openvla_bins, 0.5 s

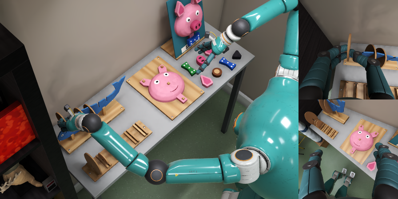R 217 -170 1913, -65 51 56, 8 -69 72, 126, tips 0 -75 146, 12 74 147, -12 74 147. L -343 88 1801, -57 1 82, 66 -58 47, 0, tips 0 8 144, 12 -7 146, -12 -7 146. Base. Camera 1778, 0 -56 -83

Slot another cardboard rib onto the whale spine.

128 128 128 128 128 128 255 128 128 128 128 128 128 128 128 128 129 150 161 129 126 127 0 128 128 128 128 128 128 128 129 127 128 128 128
